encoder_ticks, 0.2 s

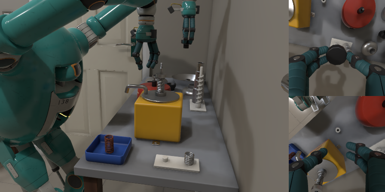R joints 143 29 -84 84 118 -89 20, 425 99 213, 0 -1 -100, 44 90 -1, 38, tips 0 -29 145, 12 27 147, -12 27 146. L joints 156 65 -115 75 -53 95 142, 555 239 303, 0 0 -100, -32 95 0, 34, tips 0 26 145, 12 -25 146, -12 -25 146. Torso joints 386. Camera 690 -731 368, -29 91 -31, 95 31 1
3671,2379,1093,3006,3385,1039,2280,38,0,-29,145,12,27,147,-12,27,146,3820,2790,743,2899,1442,3129,3663,34,0,26,145,12,-25,146,-12,-25,146,386

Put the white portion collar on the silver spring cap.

3633,2360,1068,3048,3347,1100,2325,39,0,-28,145,12,27,147,-12,26,146,3822,2790,744,2898,1442,3130,3663,19,0,3,137,12,-7,141,-12,-6,140,385
